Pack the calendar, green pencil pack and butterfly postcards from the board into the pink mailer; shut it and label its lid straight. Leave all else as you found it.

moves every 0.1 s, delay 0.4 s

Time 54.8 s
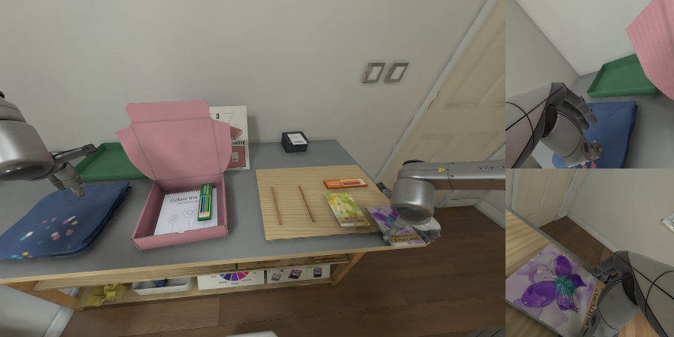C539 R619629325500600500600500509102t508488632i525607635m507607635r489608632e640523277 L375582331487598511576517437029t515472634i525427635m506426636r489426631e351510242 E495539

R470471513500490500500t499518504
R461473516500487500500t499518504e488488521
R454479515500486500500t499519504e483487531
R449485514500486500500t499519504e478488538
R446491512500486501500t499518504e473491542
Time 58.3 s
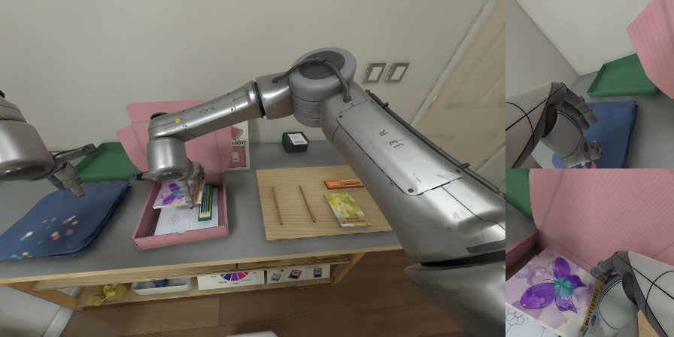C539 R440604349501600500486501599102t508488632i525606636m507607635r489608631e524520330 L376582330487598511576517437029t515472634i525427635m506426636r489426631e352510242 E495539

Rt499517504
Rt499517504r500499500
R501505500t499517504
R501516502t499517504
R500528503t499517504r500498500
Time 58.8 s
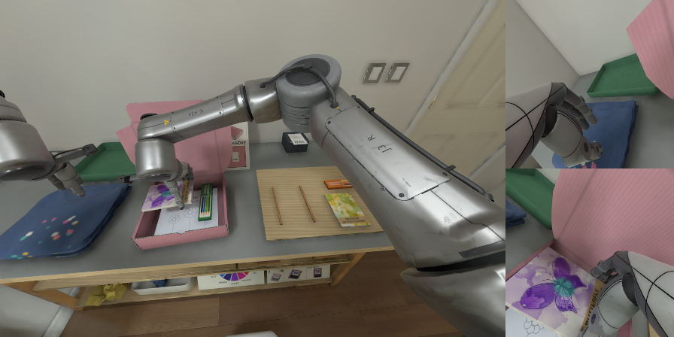C539 R435605348500600500481500598103t508487632i525606636m507606636r489607632e521521329 L376582330487598511576517437029t515472634i525427635m506426636r489426631e352510242 E495539

R499537504t499517504
R499538503t499517504
R501529502t499517504r500497501
R501519499t499517504
R502512499t499517504
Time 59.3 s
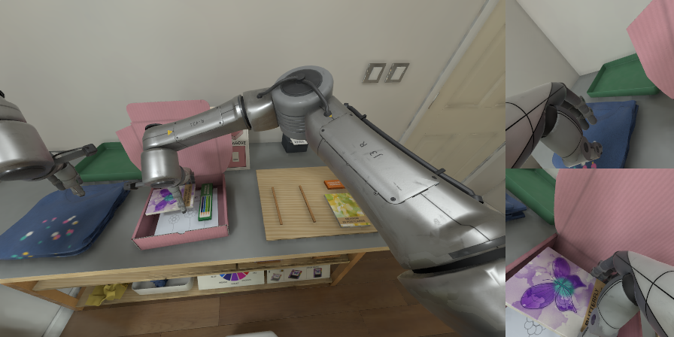C539 R435613350500600500481500598103t508487632i525606636m507606636r489607631e520525330 L376582330487598511576517437029t515472634i525427635m506426636r489426631e352510242 E495539

R501506499t499517504r500499500
R501502499t499517504
Rt499517504
Rt499517504r500498500
Rt499517504
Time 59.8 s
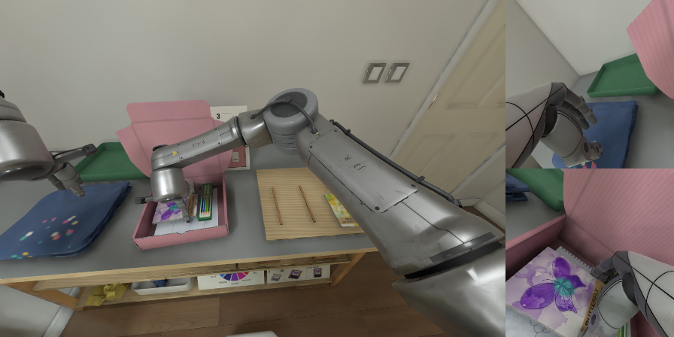C539 R435626351500600500481500598103t508487632i525606636m507606635r489607632e517535331 L376582330487598511576517437029t515472634i525427635m506426636r489426631e352510242 E495539

Rt499508502i500496500m500497500r500499500
R501500499t500501500i500501500m500500501r500501500 L501498499
R501499499t500499500m500501500 L501497499
Rr500501500
R501496499t500499500i500501500m500502500r500502500
R501492499t500499499 L501500499
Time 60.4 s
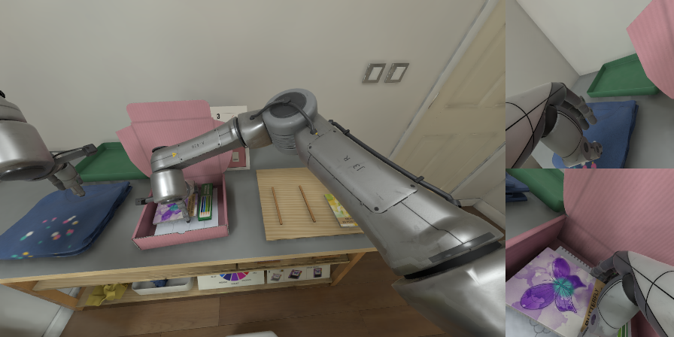C539 R435626351500600501481499598103t508487632i525606635m507606635r489607631e517535331 L376582331487598511576517437029t515472634i525427635m506426636r489426631e352510242 E495539

R503483498t500496497i500506498m500507499r500507499 L501497499
R506472496t500496497i500509496m500510497r500509497 L502492499
R510461495t500499499r500508497 L502483499
R515455493t500502500 L503476499
R521453495t500503501 L508472501499502500500
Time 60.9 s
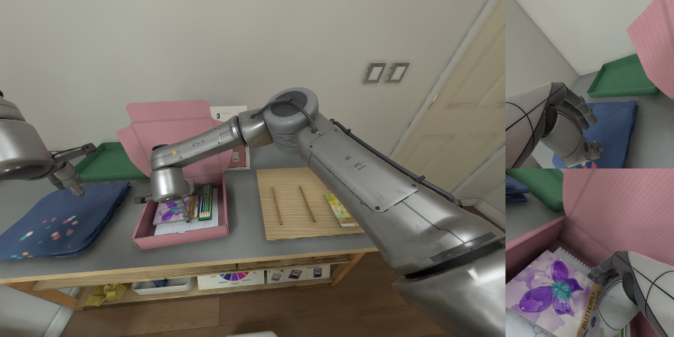C539 R435625351500600500481500598104t508484631i525608635m507608635r489609631e517534331 L376582330487598511576517437029t515472634i525427635m506426636r489426631e352510242 E495539

R527455497499500501500i499501500 L517472505498504501500
R535460501498501503500 L529473510497506501500
R542466506498501504500 L541476514496509502500e517474529
R546469509497501504500 L548477517496511502500e522470533
R548471510497501505500 L551478518495512502500e526471535
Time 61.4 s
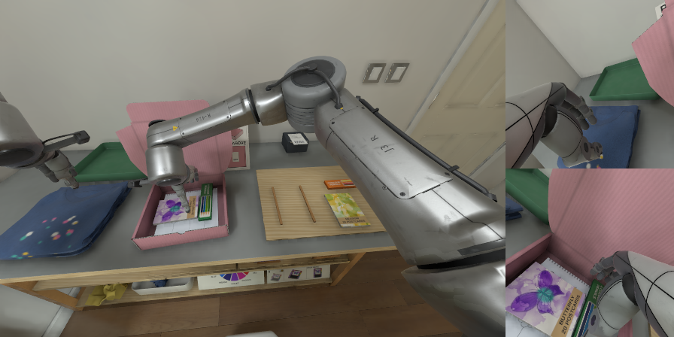C539 R442603349499600501481499598104t508484630i526617632m507618632r489619628e530517331 L378572331487599511575517436029t515472634i525427635m506426636r489426631e353508242 E495539

R547472510497501505500 L551479517495512502500e527474534
R547472510498501505500 L550480517495512502500e529477533
R547472510498502505500 L550479517496512502500e530479532
R547472510497502505500 L550479517496512501500e531481531
R547472510497501505500 L551479518495512501500e533482530
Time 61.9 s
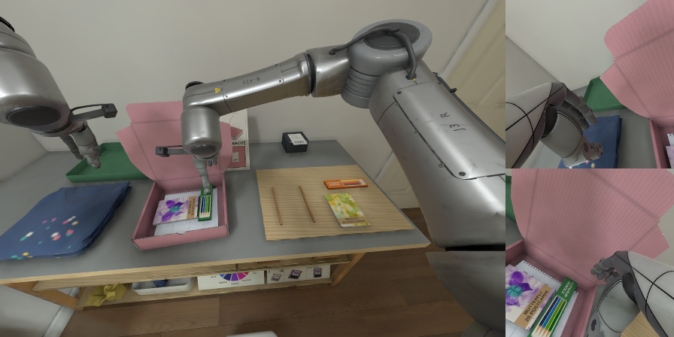C539 R463587352491600497483501599104t508484629i525618632m507618632r489619628e559509331 L399560339485599505562514422029t515472634i525427635m506426636r489426631e364493258 E495539

R547472509498501505500 L551480518495512502500
R548472510498501505500 L551480517496512502500
R547472510497501505500e547502476 L551479517496512502500
R546473510497501505500 L550479517496512501500
R546472509498501505500 L550480517495512501500
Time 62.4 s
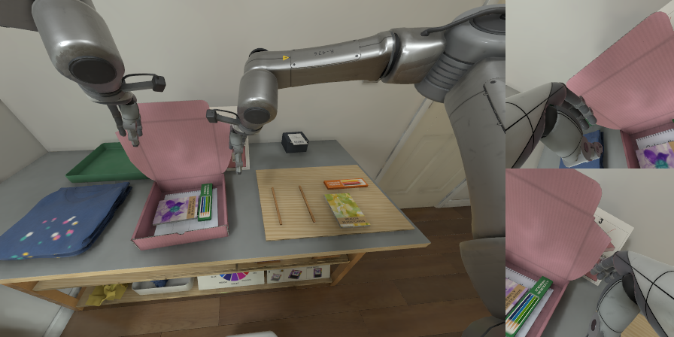C539 R484574358482598494485504599104t508484629i525618632m507618632r489619628e582506325 L422551348482598500545508411029t515472634i525427635m506426636r489426631e377485271 E495539

R544473509498501505500 L548481517496512501500e538495524
R542474509498501504500 L545482516496511502500
R535479507498501504500 L537484512497509501500
R525484505 L526489509498507500500
R513491502499501501500 L514493505499504500500
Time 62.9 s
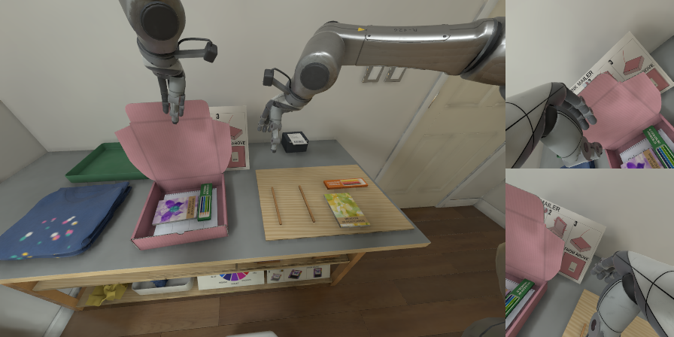C539 R510558364472596490486506599104t508484629i525618632m507618632r489619628e611508309 L451539359477597495522500402029t515472634i525427635m506426636r489426631e399478287 E495539

R503495500
R499498499500500500500
hold
L500499499
B498503501
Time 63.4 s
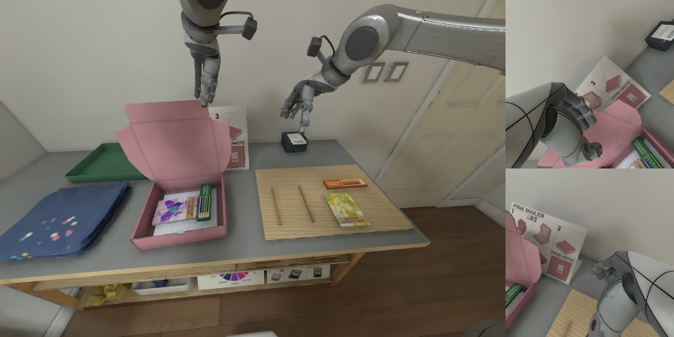C539 R524550367467594488488508599104t508484629i525618632m507618632r489619628e618510303 L466534365474596493510495401029t515472634i525427635m506426636r489426631e409478293 E495539

B492511504
B483523508
B474535512
B468543515
L495498495 B464547517
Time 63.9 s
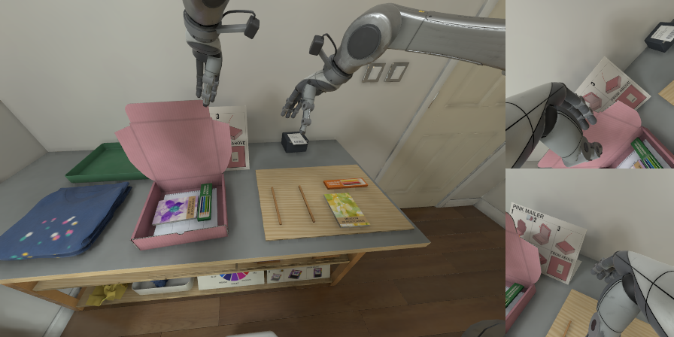C539 R524550367467594488487508599104t508484629i525618632m507618632r489619628e617510302 L466534365474596493510495401029t515472634i525427635m506426636r489426631e407478291 E495539

B464547517
B467544515
B473536513
B480527510
B489515506
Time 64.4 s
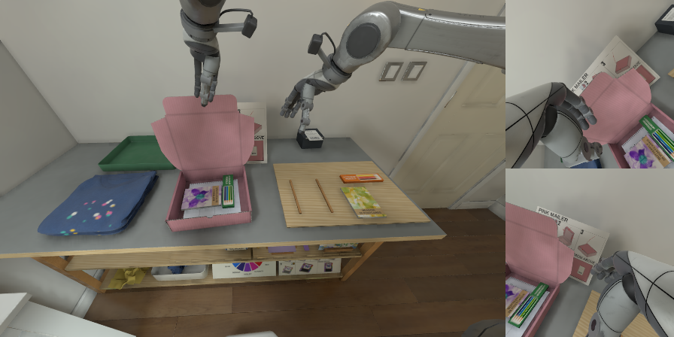C539 R524549367467594488487508599104t508484629i525618632m507618632r489619628e616510302 L466533364475597493510496401029t515472634i525427635m506426636r489426631e407478290 E495539

hold
hold
hold
hold
hold
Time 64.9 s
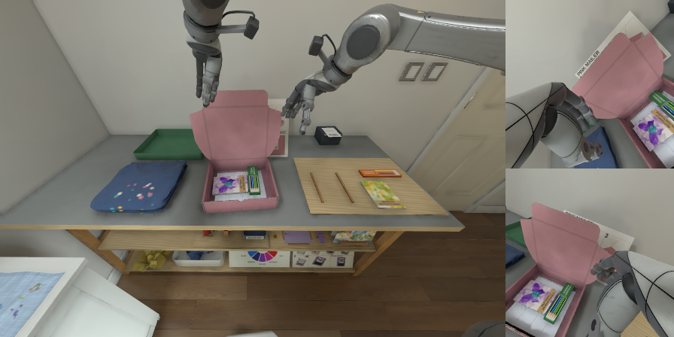C539 R524549368468594488487508599104t508484629i525618632m507618632r489619628e620511304 L466533365475597493510496401029t515472634i525427635m506426636r489426631e411478294 E495539

hold
hold
hold
hold
hold
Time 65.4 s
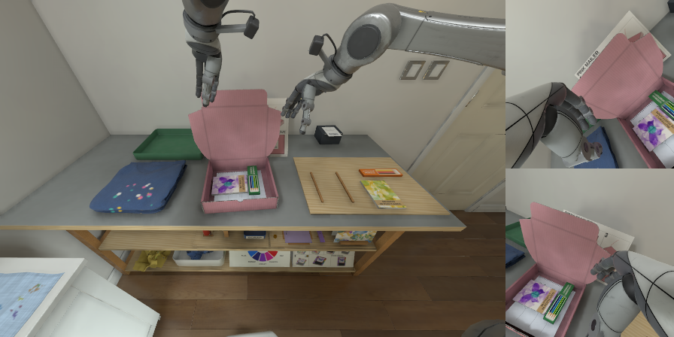C539 R524550367467594488487508599104t508484629i525618632m507618632r489619628e618510303 L466533365475596493510495401029t515472634i525427635m506426636r489426631e409478292 E495539

R498499508t500501501i500498501m500498501r500498501 L498498507t500497500i500501500m500503500r500501500
R498499520t500505503i500494503m500494503r500494503 L497498519t501496500i500504500m500505500r500504500
R498501536t501508504i500491504m500491503r500491503 L495498536r500504500
R498502548t501511503i500490502m500489501r500490502 L494499548t500496499i500501500m500501499r500503500
R497503554t502511502i500490501m500489500r500490501 L494498554501500500500t501490498i500504499m500503499
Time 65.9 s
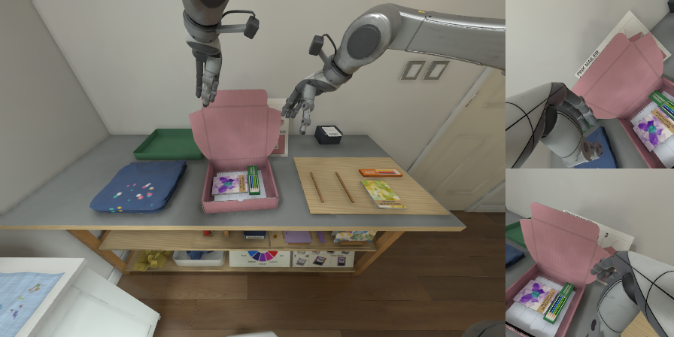C539 R524550367467594488487508599104t508484629i525618632m507618632r489619628e618511304 L466533365475596493510495401029t515472634i525427635m506426636r489426631e410478293 E495539

R497502555t501508501i500491500m500490500r500490500 L494497554t499500500i501500500m500501500
R498501555t500502500i500491500m500490500r500489500e467510528 L494496553t500496499i500503499m500502499
R498500553t500501500i500490500m500489500r500489500 L494497552t499505501i500500501m500499500
R498500546t501504500i500490500m500489500r500489500 L494503545
R498501535t501507500i500489500m500489500r500490500 L495510534
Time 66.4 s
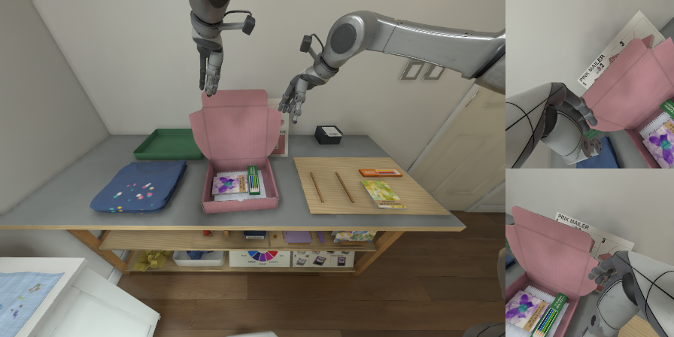C539 R523551390467594487487509599090t510497634i524604635m507603635r489605631e607516316 L464533387475596492510495401015t516463633i525431635m506432635r489430631e419487304 E495539

R498500520t502509500i500489500m500489500r500490500 L497517518
R498498507t502510500i500489500m500489500r500489500 L498521506
R499497500t502510500i500489500m500490500r500489500 L499522498
Rt502510500i500495500m500496500r500495500 L499521497502500500500
Rt502511500i500496500m500497500r500496500 L499517498
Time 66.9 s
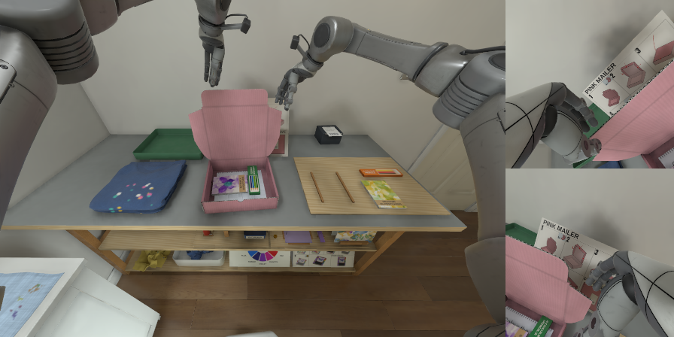C539 R522551414467593487487509599067t511504634i524588635m507586635r489588631e592519326 L462535410475597492510494401019t516467634i525432636m506432635r489430631e433499314 E495539

R499500499t502511500 L499512499
Rt500501500i500497500 L499506498
Rt500505499i500495499m500497500
Rt500502500i501500500m500500501
Rt500503500i501500500m499500500 L499498498
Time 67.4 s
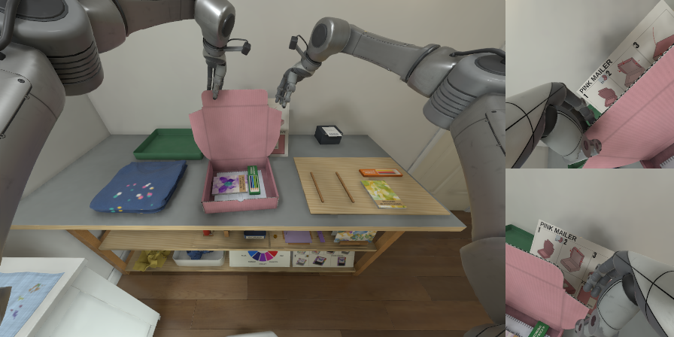C539 R522551415467594488487508599042t513518634i524576635m507576635r489577631e592520326 L462545412475597494510497401020t516468634i525432636m506432635r489430631e429501316 E495539

Rt500507499i500498499m500499499
Rt500502500i500501500m500501500
L498500498
R498499497
L498499498
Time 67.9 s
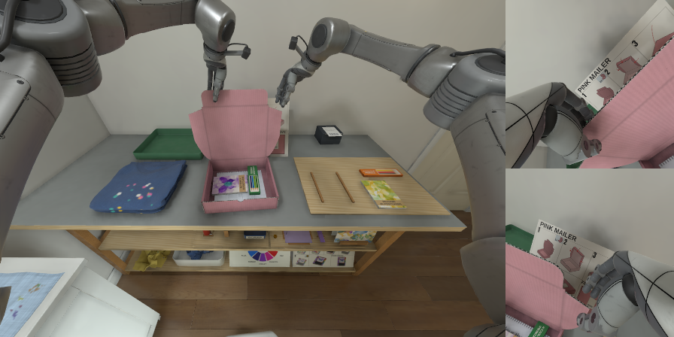C539 R522551415467594488487508599032t514525634i525573635m506574635r489575631e592520326 L462546411475597494510497401020t516468634i525432636m506432635r489430631e429501316 E495539

R499498498
hold
hold
Lt501497500i500505499m500503500r500503500
Lt501495500i500506499m500504500r500504500
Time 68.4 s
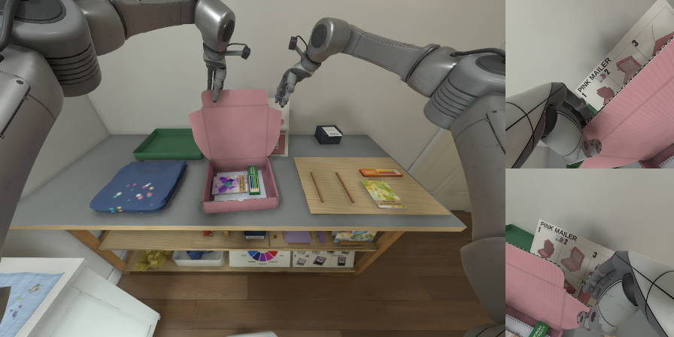C539 R522551415467594488487508599031t515527634i525574635m506575636r489575631e592519326 L461546411475597494510497401020t516468634i525432636m506432635r489430631e428501315 E495539

Li500506500m500504500r500504500
Lt501496500i500504500m500504500r500504500
Lt501496500i500504500m500504500r500504500
Li500505500m500504500r500504500
Lt501497500i500504500m500504500r500504500
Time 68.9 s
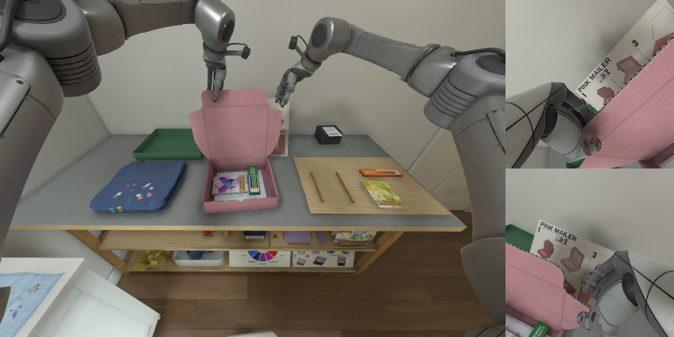C539 R522551415467594488487508599031t515527634i525574635m506575636r489575631e592519326 L461546411475597494510497401011t516463634i525437635m506435635r489434631e428501315 E495539

Lt501497500i500504500m500504500r500504500
Lt500501500i500501500m500504500r500504500
Lt500495499i499504499m500501500r500505500
Lt502482493i497510496m500503498r500506500
Lt504469486i496516492m500506496
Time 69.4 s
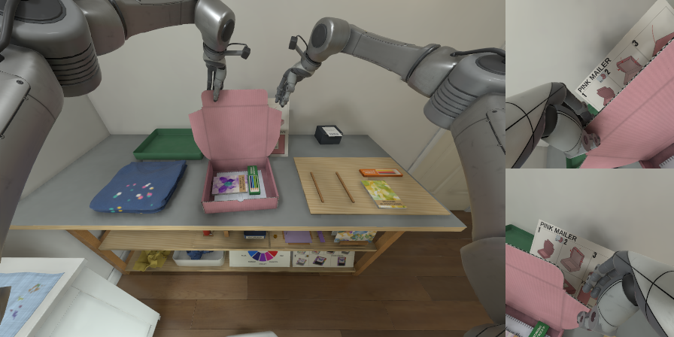C539 R522551415467594488487508599031t515527634i525574635m506575636r489575631e592519326 L461546411475597494510497401001t517459634i525442636m506441635r489440631e428501316 E495539

Lt504466483i496518491m499508495r500506497
Lt504467484i497519491m499508496r500507497
L498499498502500500500t504468484
L499499497505500500500t504467484i495517492r500506497
L499499495510500501500t504467484r500507497e491489493
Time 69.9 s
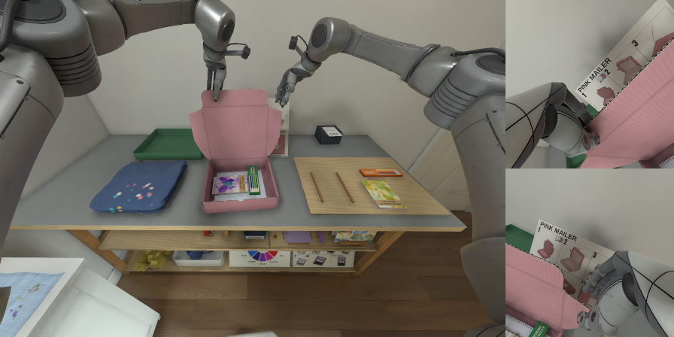C539 R522551415467594488487508599031t515527634i525574635m506575636r489575631e592519326 L461546411475597494510497401000t517458634i524444635m506443634r489444632e428501316 E495539

L499499494516500501500t504467483
R499499498 L498500492521499502500t503467484i497518491
L499500492523499502500t503468484r501508496
L500501492524499502500t503468484r501509496
L500502492525500502500t503468484i496517492r501510495
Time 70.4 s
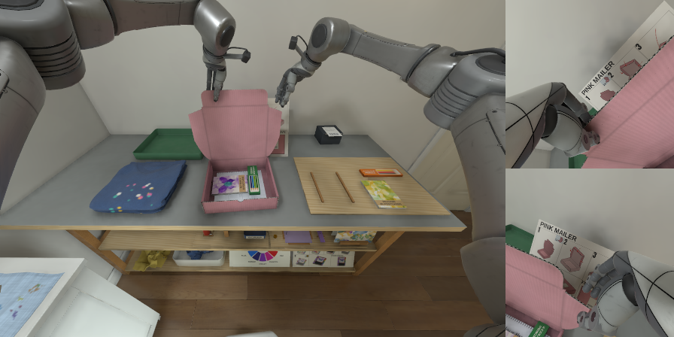C539 R522551415467594488487508599031t515527634i525574635m506575636r489575631e592519326 L461546411473596508509511401000t517457634i523445635m506444634r488443632e423496312 E495539

L500503491525500502500t503468484
L500503491525499502500t503468484
L500505491525499502500t503468484i493516492
L500506492525499502500t503468484
L500507492525499502500t503468485r500512494
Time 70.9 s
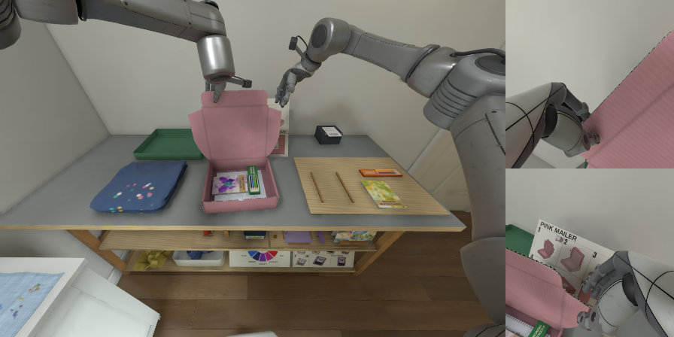C539 R522551415467594488487508599031t515527634i525574635m506575636r489575631e592520326 L461547409469583547508552415000t517458634i528445635m506443635r489441633e422485304 E495539

L500508491524499502500t503468484i501518491
L500509491522499502500t503468484i502519491
L500511492518499501500t502468485
L500511493513499501500t502469485i497517492
L500512494509499500500t502469485
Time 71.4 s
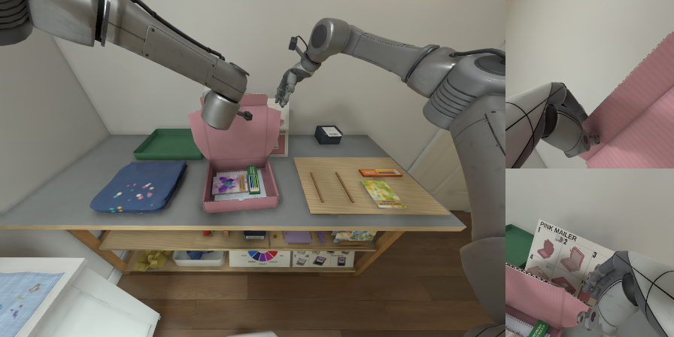C539 R522551415467594488487508599031t515527634i525574635m506575636r489575631e592520326 L462548406467558575505580441000t517458634i519444635m506443635r489441633e427485305 E495539

L500512496505498500500t502470485
L499510498t501470486i500519491
L499507500t501470486i501520491r500510495
Lt501470486
Lt501470485i498519491
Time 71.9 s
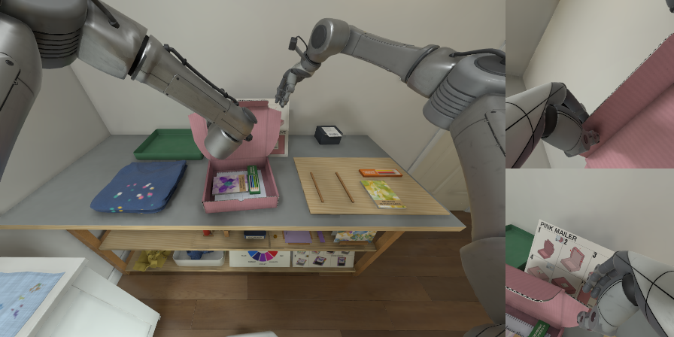C539 R522551415467594488487508599031t515527634i525574635m506575636r489575631e592520327 L462551403467537587503593462000t518456633i520443635m506442635r489441632e434492311 E495539

Lt501471486
Lt500471486
L499503501497499499500t500484494i500510496m500504498r500504498
L499500502494499499500t500499500i500500501m500501500r500500501
L499496503488499499500t500501500i499500500m500499500r500499500
L498492504482499498500i499500500
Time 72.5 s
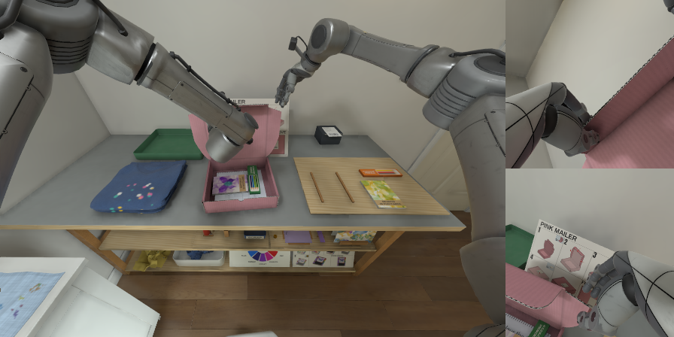C539 R522551415467594488487508599031t515527634i525574635m506575636r489575631e592520327 L462552403466536587503593463000t517456634i522443635m506443635r489443631e435493312 E495539

L498487503478499498500t500501499i499500498m500500499r500500499
L498482502476500498500t500501500i500500499m500500499r500500499
L497476498476500496500t499505500i500494500m500495500r500495499
L496469493477501495500t498509500i501490500m500491500r500491499
L491469490480503493500t498512500i502489500m500489501r500489500
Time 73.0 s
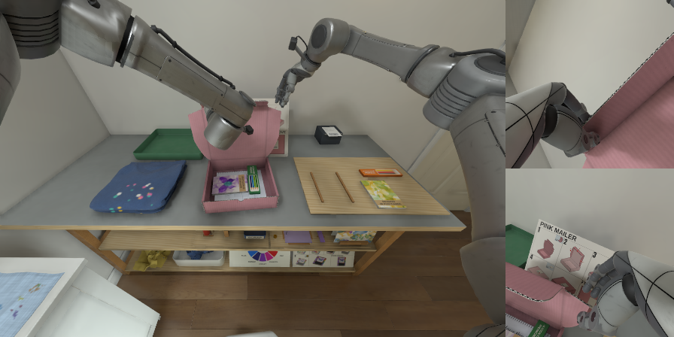C539 R522551415467594488487508599031t515527634i525574635m506575636r489575631e592520326 L462551404466552578505584446001t517458634i522441637m506440635r489440632e431489308 E495539

L483475490483504489500t498511500i502489499m500489500r500489500
L473485494485505484500t499506500i501493500m501493500
L464495500486506480500
L459501503486506478500i501499500
L458504504486506478500
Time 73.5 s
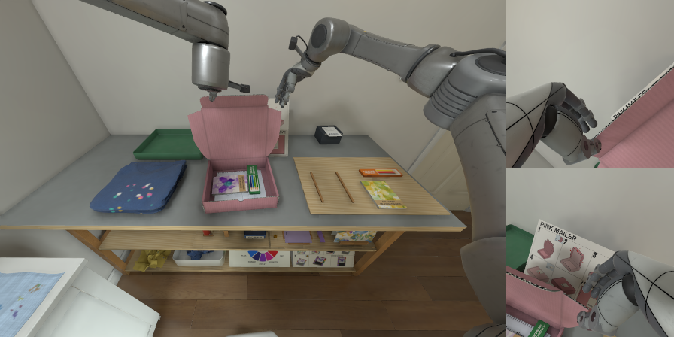C539 R522551415467594488487508599031t515527634i525574635m506575636r489575631e592520326 L459538400475583550510554416026t515471634i524429635m506429635r488428631e415478295 E495539

L463507505485506479500
L468513508484506481500
L476519511483506484500
L485526514482506487500
L492527514483506491500
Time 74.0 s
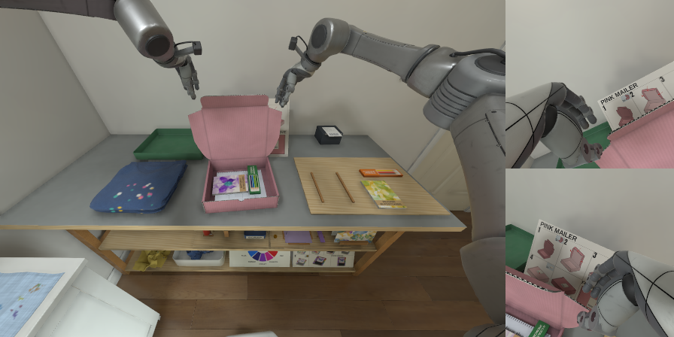C539 R522551415467594488487508599031t515527634i525574635m506575636r489575631e592520326 L443539400512595527515526405032t515473634i525425635m507425635r488425631e388491291 E495539

L496521510488505494500
L499512505493503496500
L500504500
hold
hold
